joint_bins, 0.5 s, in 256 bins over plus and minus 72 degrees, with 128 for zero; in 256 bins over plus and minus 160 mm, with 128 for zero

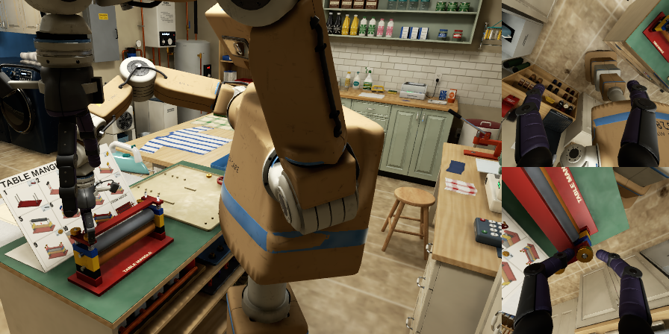R joints 107 10 -128 80 -57 21 51, 452 -180 178, 1 0 -100, -34 94 0, 33, tips 0 -25 146, 0 25 146. L joints 165 11 -140 91 -70 71 -122, 340 232 520, 0 0 -100, 0 -100 0, 126, tips 0 75 146, 0 -74 147. Torso joints 689. Base. Camera 219 705 725, -20 -90 -38, -98 20 4

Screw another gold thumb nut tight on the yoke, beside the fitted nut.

127 128 130 127 126 127 25 68 128 128 128 128 128 128 128 128 128 128 128 128 128 255 128 128 128 128 128 128 128 128 128 128
